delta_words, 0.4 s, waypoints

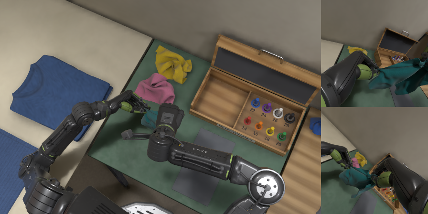R -34 1230 413, 4 98 18, 20 -18 96, 0, tips 16 47 122, 19 59 126, 5 55 126, -13 49 122, -28 50 109. L -113 1336 486, 82 51 -27, -31 -1 -95, 0, tips 18 -41 125, 22 -55 127, 4 -46 125, -13 -47 122, -27 -49 109. Base. Camera 2371, -4 94 35, 100 4 0

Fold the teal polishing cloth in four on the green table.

R right 1 up 2 tipaway 0t504526485i501476490m501489494r500500500l500501500 L left 2 down 3 away 2 tipaway 0t497493498i499506498m500501499r500499500l500499500 B500500500
